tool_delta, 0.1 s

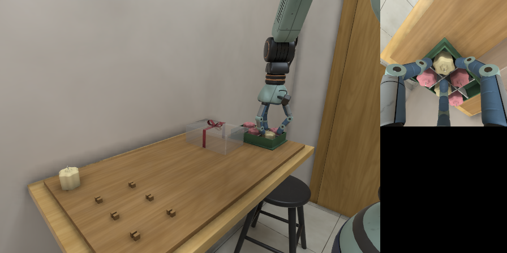R 266 235 714, -1 100 -1, -89 0 46, 47, tips 0 -31 147, 27 16 147, -27 16 147. Base. Camera 1086, 0 30 95, 100 0 0

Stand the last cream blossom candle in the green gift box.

R511507473500500500501t500500500i500499500m500500500 B500500500
